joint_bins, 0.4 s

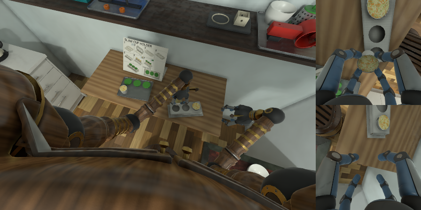R joints -4 -1 39 115 27 -108 2, 516 -402 1001, 29 31 -91, 87 -48 11, 84, tips 0 -52 179, 52 0 179, 0 52 178, -52 0 179. L joints -1 17 -36 96 10 -110 99, 568 -29 977, 0 2 -100, -49 -87 -1, 60, tips 0 39 179, 40 0 178, 0 -41 179, -40 0 178. Torso joints 598. Camera 95 13 1821, 42 11 -90, 24 -97 0

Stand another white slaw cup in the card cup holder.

128 128 128 128 128 129 128 111 128 128 128 128 128 128 128 128 128 128 128 128 103 145 121 104 139 140 163 59 128 128 128 128 128 128 128 128 128 128 128 128 129
